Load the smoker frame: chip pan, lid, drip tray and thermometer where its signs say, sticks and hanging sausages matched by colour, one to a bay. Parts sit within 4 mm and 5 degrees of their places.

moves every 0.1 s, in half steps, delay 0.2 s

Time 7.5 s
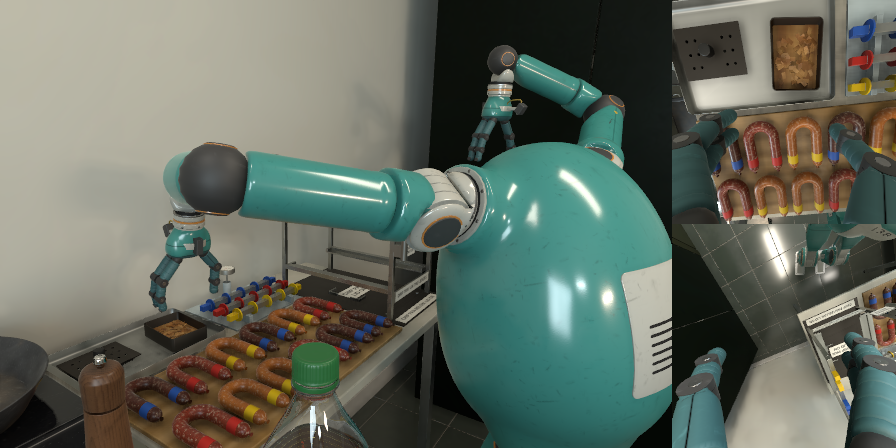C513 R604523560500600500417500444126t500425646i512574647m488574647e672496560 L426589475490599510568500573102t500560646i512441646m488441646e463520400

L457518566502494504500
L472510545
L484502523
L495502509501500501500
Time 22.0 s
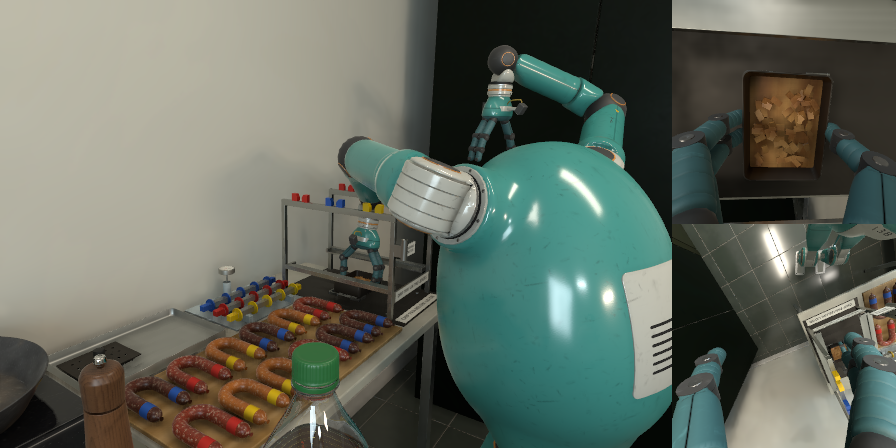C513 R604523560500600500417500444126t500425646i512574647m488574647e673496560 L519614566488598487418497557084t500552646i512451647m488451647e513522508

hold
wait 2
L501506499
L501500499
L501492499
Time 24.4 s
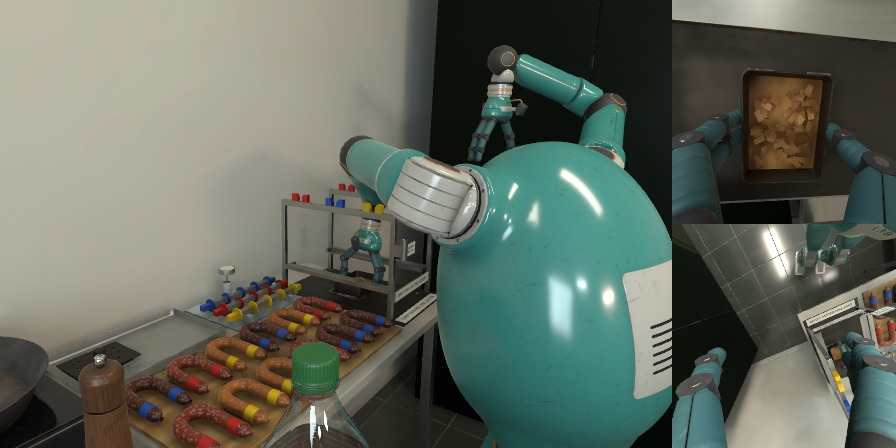C513 R604523560500600500417500444126t500425646i512574647m488574647e673496560 L520615566485598488417494556085t500553646i512452646m488451646e514522509

hold
L501508499
L501504499
L500498500
L496492502
L494490503
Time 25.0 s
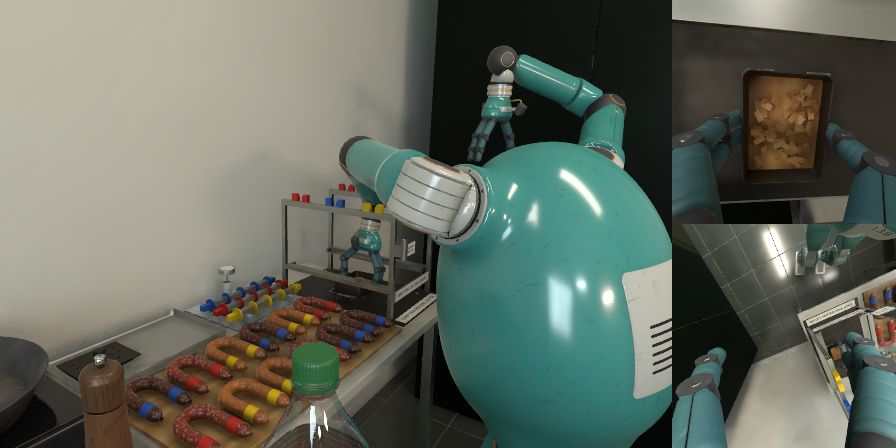C513 R604523561500600500417500444126t500425646i512574647m488574647e673496560 L520615566485598488417494556085t500553646i512452647m488451647e514522509

L494490503
L497494503501500501500
L499498501
hold
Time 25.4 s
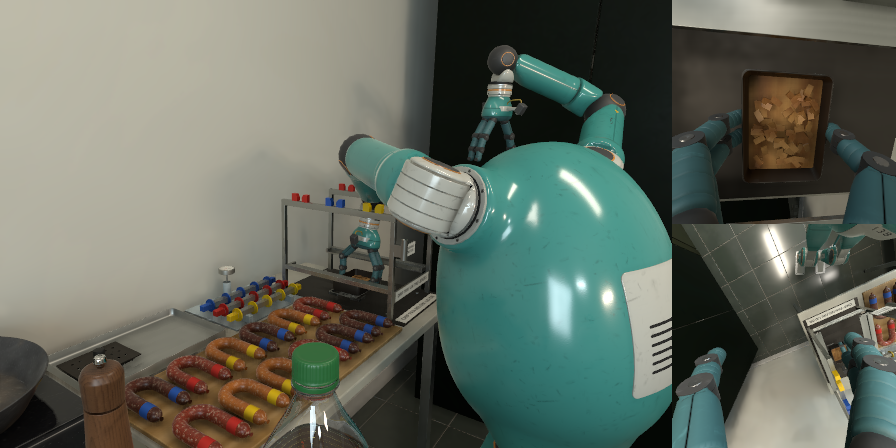C513 R604523561500600500417500444126t500425646i512574647m488574647e673496560 L519614566484598489418493556085t500553646i512451647m488451647e514521508

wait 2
L500502500
L500504500501498501500
L500510500
L501516501
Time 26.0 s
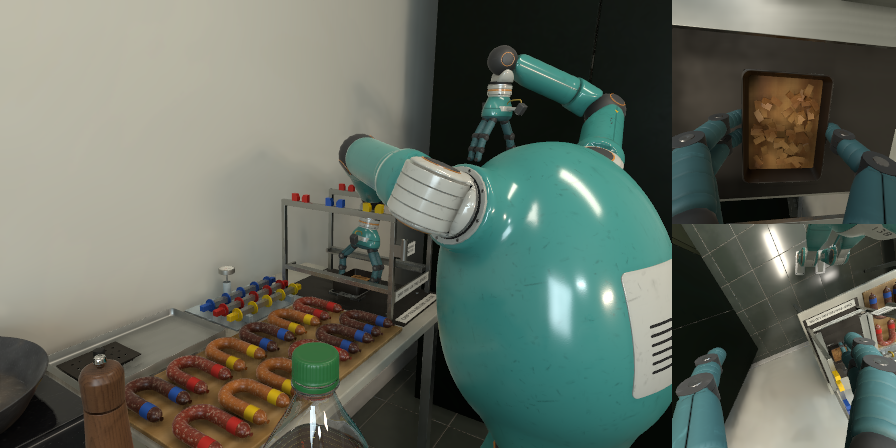C513 R604523561500600500417500444126t500425646i512574647m488574647e673496560 L518614566484598489417492556085t500553646i512451647m488451647e514521508

L500514500
L500508500
hold
hold
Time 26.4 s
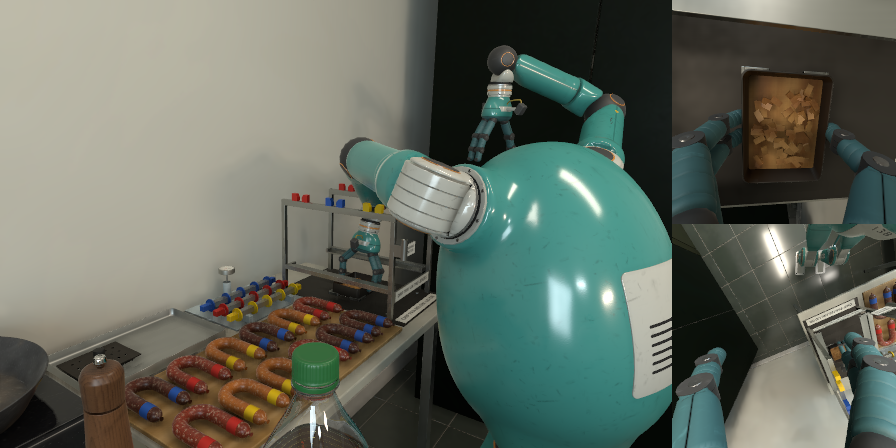C513 R604523561500600500417500444126t500425646i512574647m488574647e673496560 L519617566483598489417492555085t500553646i512451647m488451647e514523509

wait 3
L500502500t500487500i500509500m500510500
Lt500499500i500500501m500500501
Lt500501500i500499500m500499500
Lt500502500i500497500m500497500
Lt500503500i500497500m500497500
Lt500507500i500492500m500492500
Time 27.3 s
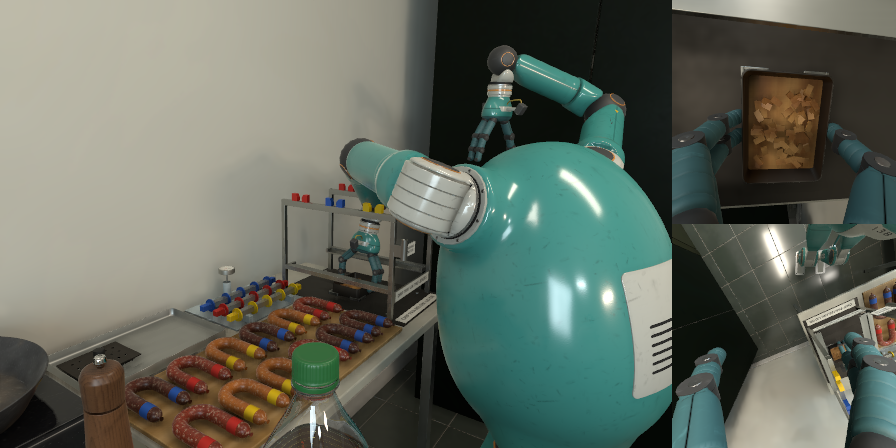C513 R604523561500600500417500444126t500425646i512574647m488574647e673496560 L519617566483598489417492555089t500555645i512450647m488449647e514523509

Lt500507500i500492500m500492500
Lt500504500
hold
Lt500499500
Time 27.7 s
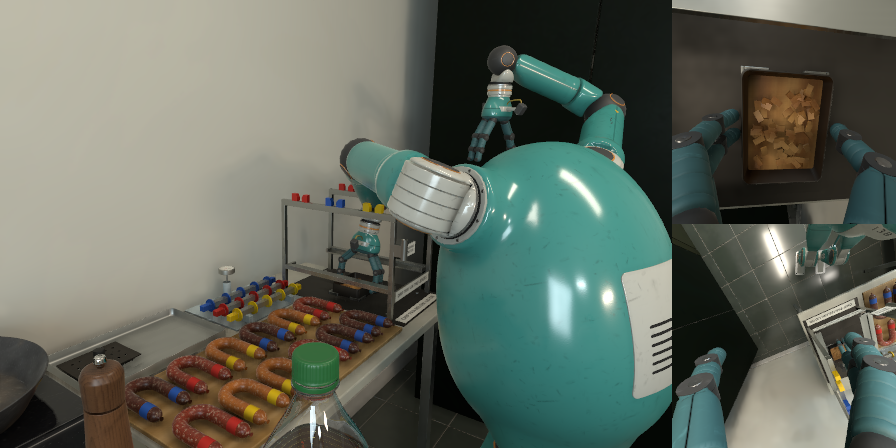C513 R604523561500600500417500444126t500425646i512574647m488574647e673496560 L519617566483598489417492555103t500562645i512442647m488442647e514523509

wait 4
L500490500t500491500i500508500m500508500
L499478499t500488500i500511500m500511500
L499460499t500489500i500511500m500511500
L501444499t500493500i500511500m500511500
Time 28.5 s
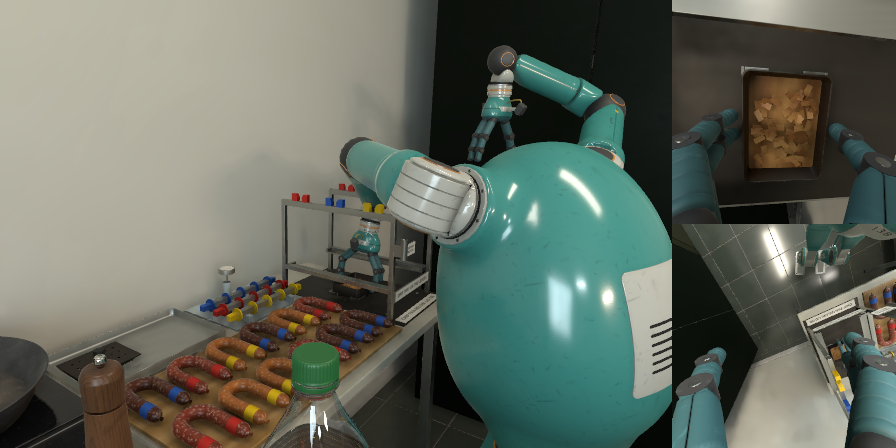C513 R604523561500600500417500444126t500425646i512574647m488574647e673496560 L519616566483598489417492555096t500557646i512444647m488444647e514522509

L501434501t500496500i500511500m500505500
L501432499t500496500i500512500m500497500
L501432499t500494500i500512500
L499428499t500492500i500510500
